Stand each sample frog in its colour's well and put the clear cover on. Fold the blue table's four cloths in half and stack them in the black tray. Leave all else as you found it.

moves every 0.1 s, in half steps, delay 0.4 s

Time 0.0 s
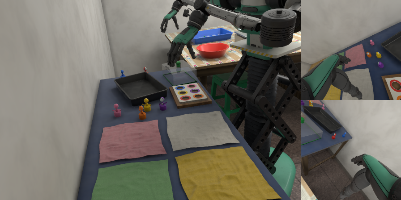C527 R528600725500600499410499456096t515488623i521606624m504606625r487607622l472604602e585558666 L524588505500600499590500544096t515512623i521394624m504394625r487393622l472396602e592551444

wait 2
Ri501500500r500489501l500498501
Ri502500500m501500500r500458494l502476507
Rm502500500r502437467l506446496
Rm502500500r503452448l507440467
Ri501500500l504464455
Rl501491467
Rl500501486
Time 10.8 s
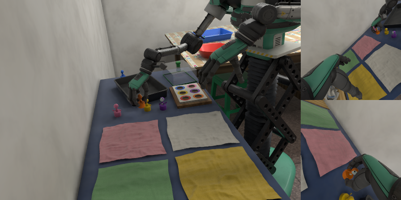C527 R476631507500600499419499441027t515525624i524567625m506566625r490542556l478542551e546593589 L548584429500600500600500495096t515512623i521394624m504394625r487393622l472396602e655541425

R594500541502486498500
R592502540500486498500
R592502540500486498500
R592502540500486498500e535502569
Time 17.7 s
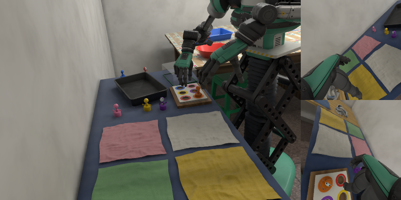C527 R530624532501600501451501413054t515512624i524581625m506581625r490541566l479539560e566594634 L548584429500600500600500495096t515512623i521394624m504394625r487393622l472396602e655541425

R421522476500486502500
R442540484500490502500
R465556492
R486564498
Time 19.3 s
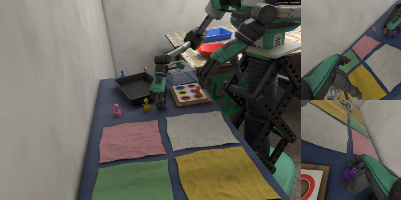C527 R500648523500600500467500405054t515512624i524582625m506581625r490541566l479539560e554595616 L548584429500600500600500495096t515512623i521394624m504394625r487393622l472396602e655541425

Rt500505500i500495500m500495500
hold
Rt500505500i500495500m500495500
Rt500504500i500495500m500495500
Rt500504500m500495500
Rt500504500i500496500m500495500
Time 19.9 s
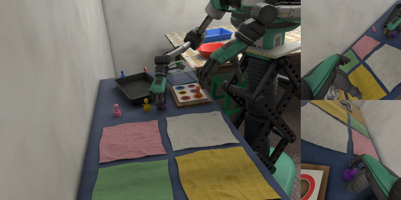C527 R500648523500600500467500405049t515515624i524579625m506579625r490541566l479539560e554595616 L548584429500600500600500495096t515512623i521394624m504394625r487393622l472396602e655541425

Rt500504500i500496500m500495500
Rt500504500i500496500m500495500
Rt500504500i500496500m500495500
Rt500504500i500496500m500498500
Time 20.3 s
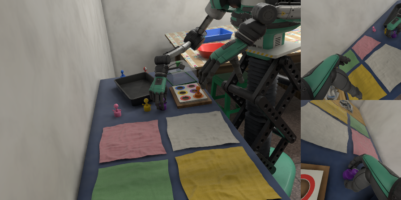C527 R500648523500600500467500405038t515520624i523573625m506572625r490541566l479539560e554595616 L548584429500600500600500495096t515512623i521394624m504394625r487393622l472396602e655541425

Rt500499500i500496500m500501500
Rt500502499i500501500m500499499
Rt500507499i500499500m500496499l500500499
Rt501513497i499497499m500494498r500500497l501500497
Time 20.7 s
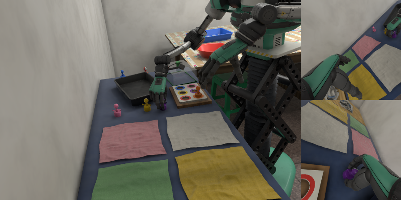C527 R500648523500600500467500405030t515523625i524568625m506567626r490541566l479539560e554595616 L548584429500600500600500495096t515512623i521394624m504394625r487393622l472396602e655541425

Rt501511498i499496499
Ri499495499m500494498r500500497l501501497
Rt500510498r500500497l501500497
Rl500500498
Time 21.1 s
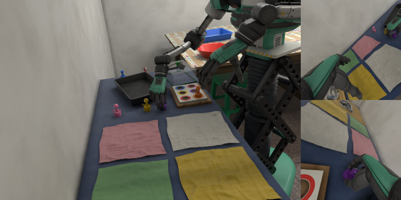C527 R500648523500600500467500405028t515524624i524568625m506567625r490541565l478539559e554595616 L548584429500600500600500495096t515512623i521394624m504394625r487393622l472396602e655541425

Rt500511498r500500497l500500498
R500498500m500493498l500500498 L500498500
R500488500t500512497r499501497l500501498e500488500 L500488500e502492500
R500470500i500495498e500470500 L500470500e502482502
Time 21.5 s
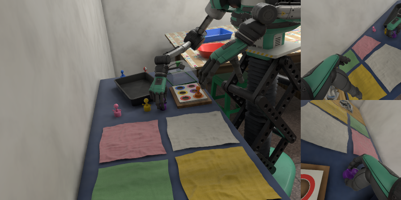C527 R500648523500600500467500405027t515525624i523567625m506567625r490541561l479539555e554595616 L548584429500600500600500495096t515512623i521394624m504394625r487393622l472396602e655541425

R498450500l500501499e500452500 L502452502e501474504
R500444500r500501498l500501499e500446500 L502444502e499474504
R502446500t501513497i499494499e500448500 L502446500e497474504
R502454500e502452500 L500456498e497476504
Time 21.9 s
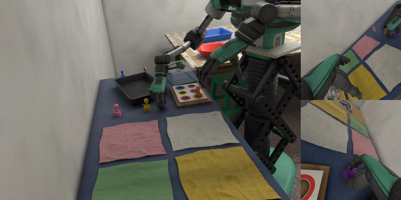C527 R500647523500600500467500405027t515525624i523567625m507567625r490541558l479540552e554595616 L548583429500600500600500495096t515512623i521394624m504394625r487393622l472396602e655541425

R500462502m499492497r500501499l500501499e502454498 L498464500e497478504
R500476500e505458495 L498476500e499482506
Rt501514497 L500490500e499496504
hold
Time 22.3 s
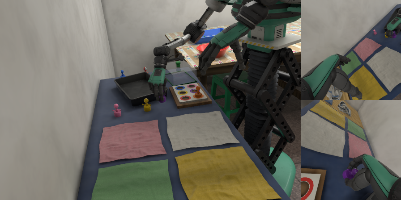C527 R500636523500600500467500405027t515525624i524567625m507567625r490542556l478541551e554585616 L548572429500600500600500495096t515512623i521394624m504394625r487393622l472396602e655535425

hold
L498496500
hold
R500498502
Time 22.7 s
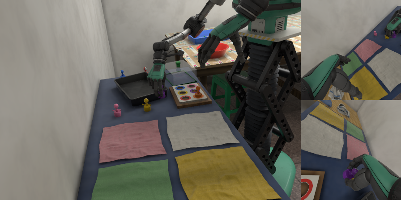C527 R500631523500600500467500405027t515525624i524567625m506567625r490543555l478542550e554577615 L548568429500600500600500495096t515512623i521394624m504394625r487393622l472396602e654532426

R505498505500502500500
R514498511500504500500
R527496519500508500500
R538496527500510500500
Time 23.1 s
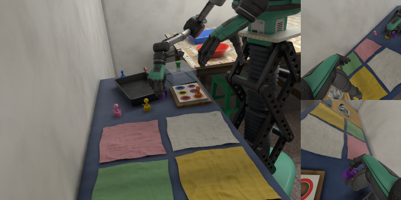C527 R500632523500600500467500405027t515525624i524567625m506567625r490543555l478542550e554578615 L548568429500600500600500495096t515512623i521394624m504394625r487393622l472396602e654533426

R549494535500514500500
R560494543500516500500
R572494551500520500500
R580494556500522500500
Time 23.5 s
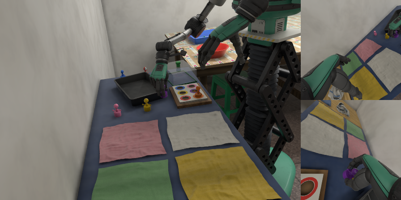C527 R503632526500600500464500407027t515525624i524567625m506567625r490543555l478542550e556578618 L548568429500600500600500495096t515512623i521394624m504394625r487393622l472396602e654533426

R585494557500524500500
R584494557500524500500
R582494557502524500500
R578496554502522500500
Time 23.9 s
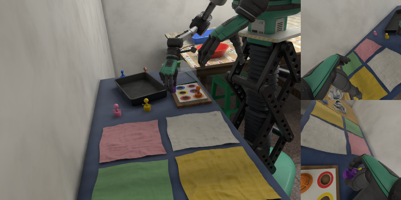C527 R516631535500600500453500412027t515525624i524567625m506567625r490543555l478542550e565578630 L548568429500600500600500495096t515512623i521394624m504394625r487393622l472396602e654533426

R567502546500520500500
R554512538500518500500
R536526527502512500500
R524540516
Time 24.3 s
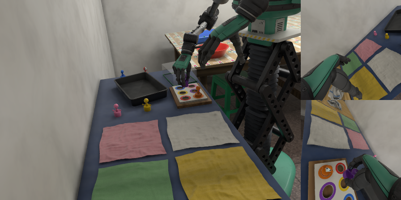C527 R532629546500600500438500421027t515525624i524567625m506567625r490543555l478542550e579575643 L548568429500600500600500495096t515512623i521394624m504394625r487393622l472396602e654533426

R511544508
R506538503
R500526502
R500518500
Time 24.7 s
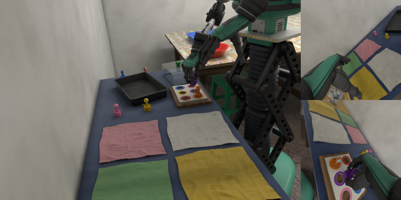C527 R542633553499600500430500428027t515525624i524567625m506567625r490543555l478542550e591572649 L548568429500600500600500495096t515512623i521394624m504394625r487393622l472396602e654533426

R500510500
hold
hold
hold
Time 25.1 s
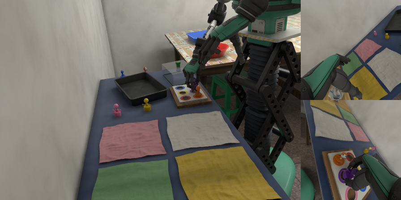C527 R543640554500600501430500428027t515525624i524567625m506567625r490543555l478542550e594573648 L548568429500600500600500495096t515512623i521394624m504394625r487393622l472396602e654533426

R500500500
R502502498
hold
R502504498
R500504500
R500506500
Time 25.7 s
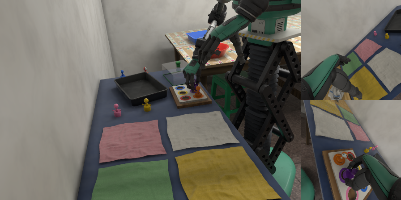C527 R543641554500600501430500428027t515525624i524567625m506567625r490543555l478542550e594574647 L548568429500600500600500495096t515512623i521394624m504394625r487393622l472396602e654533426

R500506502
R500506502
R500506502
R500506500
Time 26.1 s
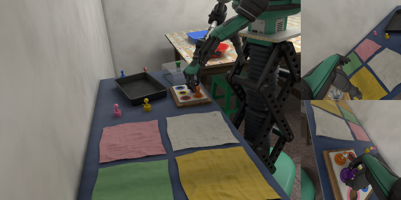C527 R544642553500600501430500428027t515525624i524567625m506567625r490543555l478542550e595574647 L548568429500600500600500495096t515512623i521394624m504394625r487393622l472396602e654533426

R500506500
R500506500
Rt500513497i499493498
hold
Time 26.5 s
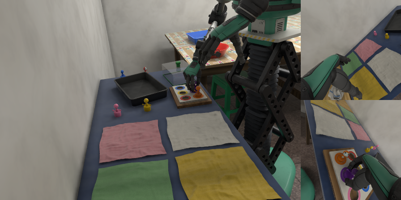C527 R544643554500600501430500428027t515525624i524567625m506567625r490543555l478542550e595574647 L548568429500600500600500495096t515512623i521394624m504394625r487393622l472396602e654533426

hold
Rt500508498i499496499m500496499
Rt500501500i500499500m500499500
Rt500499500i500501500m500501500
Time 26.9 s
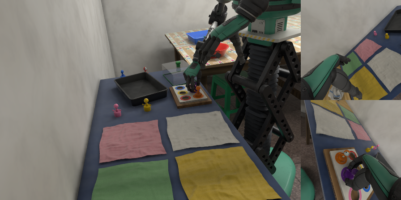C527 R544644554500600501430500428027t515525624i524567625m506567625r490543555l478542550e595575646 L548568429500600500600500495096t515512623i521394624m504394625r487393622l472396602e654533426

Rt500499500i500502500m500502500
Rt500499500i500502500m500502500
Rt500498500i500503500m500503500
Rt500494500i500507500m500507500r500498502l500499502
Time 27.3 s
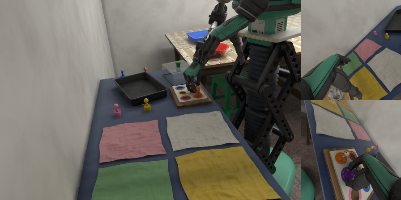C527 R544644554500600501430500428029t515524625i524567625m506567625r490543555l478542550e595575646 L548568429500600500600500495096t515512623i521394624m504394625r487393622l472396602e654533426

Rt500492500i500509500m500509500r500499504l500499503
Rr500498507l501498506
Rl501499503
Rl501498503
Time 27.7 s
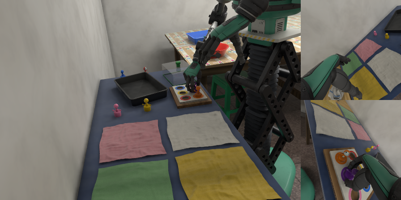C527 R544644554500600501430500428034t515522625i524571625m506571625r490543556l478542550e595575646 L548568429500600500600500495096t515512623i521394624m504394625r487393622l472396602e654533426

Ri500501500r500500502l501499503
Rr500500502
Rr500500502l500500502
Rr500500502
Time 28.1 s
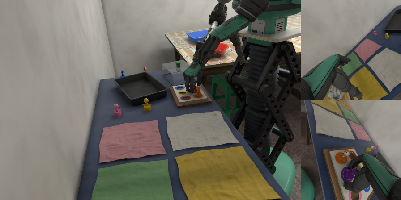C527 R544644554500600501430500428049t515515625i524579625m506579625r490540562l478540556e595575646 L548568429500600500600500495096t515512623i521394624m504394625r487393622l472396602e654533426

Rl500500501
hold
Rt500499500i500501500m500502500
R500492500t500498500i500502500
R500484500
R500470500
R500456498
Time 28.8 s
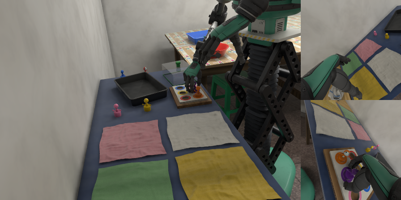C527 R544644554500600501430500428050t515514624i524579625m506579625r490540566l479539559e595575646 L548568429500600500600500495096t515512623i521394624m504394625r487393622l472396602e654533426

R500440498
R498430498
R477428494500498500500
R450434483498494500500
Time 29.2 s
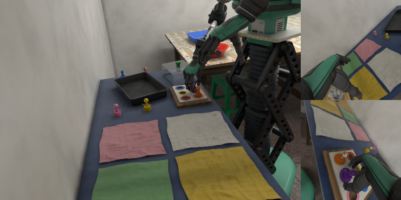C527 R544640554500600501430500428053t515513624i524581625m506581625r490540566l479539559e595574647 L548568429500600500600500495096t515512623i521394624m504394625r487393622l472396602e654533426

R421456474500490500500
R408480470500488498500
R400496469500488498500
R398500468498488500500
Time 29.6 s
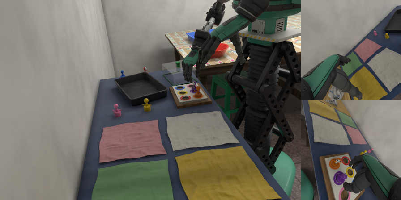C527 R541627553499600500431500428053t515513624i524581625m506581625r490540566l479539559e592571650 L548568429500600500600500495096t515512623i521394624m504394625r487393622l472396602e654533426

R398500468498486500500
R398498468498486500500
R398498468500488502500
R400498467500488502500
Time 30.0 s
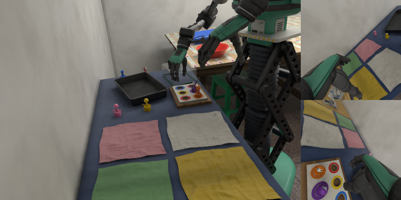C527 R523623547500600501437501422053t515513624i524581625m506581625r490540566l479539559e577573644 L548568429500600500600500495096t515512623i521394624m504394625r487393622l472396602e654533426

R400500467500488500500
R400500469498488500500
R400500469498488502500
R400500469498486502500
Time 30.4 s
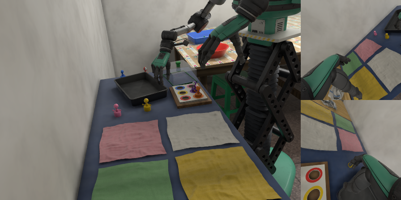C527 R502623541500600500445500417053t515513624i524581625m506581625r490540566l479539559e563575634 L548568429500600500600500495096t515512623i521394624m504394625r487393622l472396602e654533426

R404500469500488500500
R411500473500490500500
R427500477500490502500
R440500482500492502500
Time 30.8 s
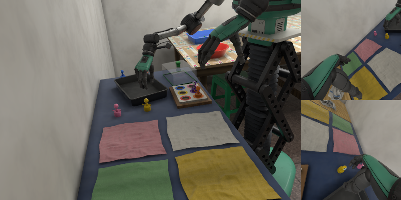C527 R482623534500600500453500412053t515513624i524581625m506581625r490540566l479539559e551574620 L548568429500600500600500495096t515512623i521394624m504394625r487393622l472396602e654533426

R458502487500494502500
R471500491
R484500497
R494500499500500500500
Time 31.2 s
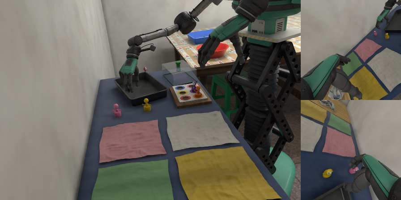C527 R465623529500600500460500408053t515513624i524581625m506581625r490540566l479539559e541568604 L548568429500600500600500495096t515512623i521394624m504394625r487393622l472396602e654533426

hold
hold
hold
R500498500 L500500500
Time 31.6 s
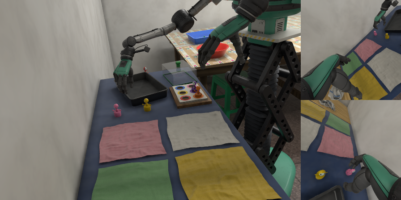C527 R460623527500600499462499407053t515513624i524581625m506581625r490540566l479539559e537564596 L548568429500600500600500495096t515512623i521394624m504394625r487393622l472396602e654533426

L500504500
Re500508502 L500508500e500514500
Re499514506 L500514500e500522500
Re496522510 L500518500e500528500
Re496522511 L500520500e500528500
R500496500e496526511 L502526500e500532500
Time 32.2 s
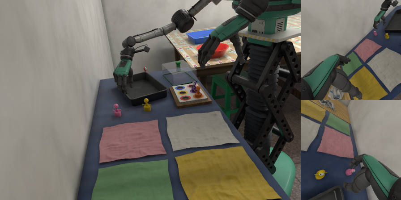C527 R460623527500600499462499407053t515513624i524581625m506581625r490540566l479539559e537563595 L548568429500600500600500495096t515512623i521394624m504394625r487393622l472396602e654533426

Re494530511 L502530502e500536500
R500496500e492534513 L500534500e498540498
Re492538513 L500538500e498544498
Re490538512 L500540500e498544498
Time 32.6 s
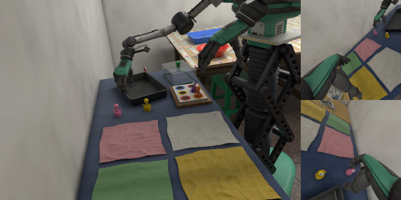C527 R460623527500600500462500407053t515513624i524581625m506581625r490540566l479539559e536567597 L548572429500600500600500495096t515512623i521394624m504394625r487393622l472396602e654537426

R498496500e490538512 L500542500e500544498
Re488538512 L500544500e500546498
Re488540510 L500546500e500546498
Re488540510 L500548500e500546498
